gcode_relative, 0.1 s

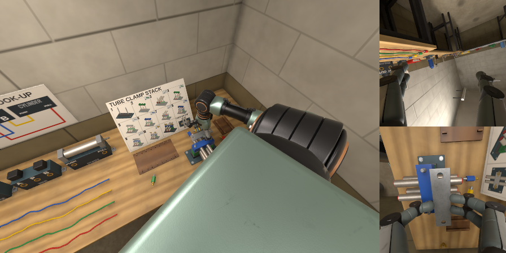R 361 -427 139, 0 0 -100, 94 -34 0, 26, tips 0 -23 129, 12 20 131, -12 20 131. L 302 501 134, 63 72 -29, -65 69 30, 126, tips 0 75 145, 12 -74 147, -12 -74 147. Base. Head -47 54. Camera 101 -55 824, 40 -43 -81, -73 -68 0

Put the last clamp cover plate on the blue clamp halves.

T1 G91 G1 X-5.8 Y3.8 Z-0.6 A0.1 B0.8 C0.0 S10.9
